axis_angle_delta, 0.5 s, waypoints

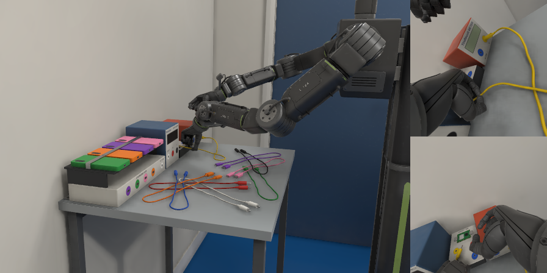R 655 -91 982, 40 74 -55, 84 -53 -10, 6, tips 15 26 91, 15 53 92, 5 37 62, -8 34 55, -18 32 50. L 630 2 839, 14 10 -98, -74 67 -4, 0, tips 15 -31 90, 16 -43 92, 5 -37 59, -9 -34 53, -17 -33 48. Base. Camera 175 1392 1255, 27 -93 -24, -96 -28 1

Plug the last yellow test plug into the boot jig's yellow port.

right position: 0.1 0.0 0.0; rotation: 0.55 0.82 -0.15 0.4; gripper: 0.6; thumb: 0.0 -0.1 0.0; middle: 0.0 0.0 0.0; ring: 0.0 0.0 0.0; little: -0.1 0.0 -0.1
left position: -0.4 0.5 1.9; rotation: -0.59 -0.73 0.34 0.3; gripper: 0.1; thumb: 0.0 -0.5 -0.2; index: 0.1 0.5 -0.3; middle: 0.0 0.0 -0.4; ring: 0.0 0.0 -0.4; little: 0.0 -0.1 -0.3
base: 0.0 0.0 0.0
